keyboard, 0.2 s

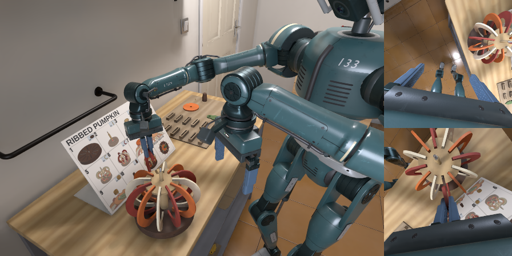R -150 521 655, 8 99 -14, -87 1 -49, 6. L 90 393 427, 0 100 0, -41 0 91, 110. Base. Camera 719, 0 54 84, 100 1 0

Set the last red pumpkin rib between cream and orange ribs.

R> d2 f18 s7 k2 l1 x6
